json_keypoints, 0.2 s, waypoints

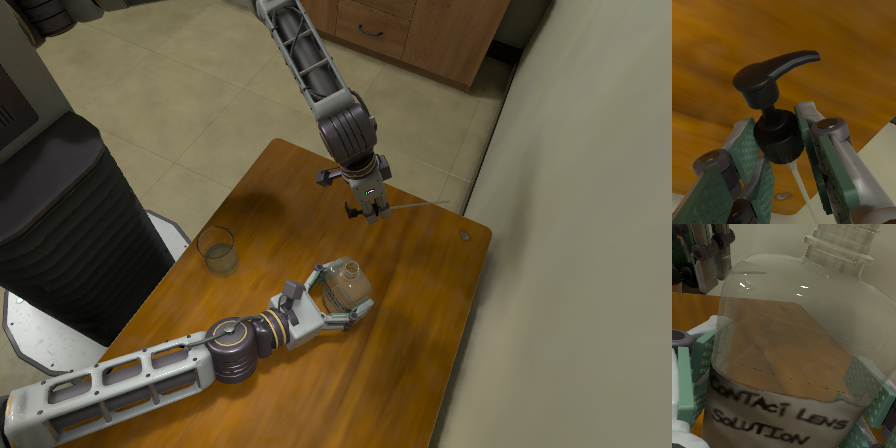R 757 107 843, 48 84 -25, 87 -50 0, 80. L 731 295 849, 30 18 -94, -66 75 -6, 28. Camera 802 -172 1524, -16 50 -85, 90 43 8
{"right": {"points": [699.1, 6.5, 872.4, 714.1, 132.1, 842.8, 800.5, 82.2, 842.8]}, "left": {"points": [695.6, 272.5, 961.8, 715.6, 312.4, 847.9, 747.1, 276.8, 850.9]}}

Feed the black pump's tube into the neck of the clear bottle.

{"right": {"points": [698.5, 6.5, 867.9, 715.7, 130.4, 836.8, 797.1, 83.5, 837.1]}, "left": {"points": [702.7, 274.7, 1010.9, 724.3, 290.7, 893.5, 739.2, 276.7, 896.1]}}
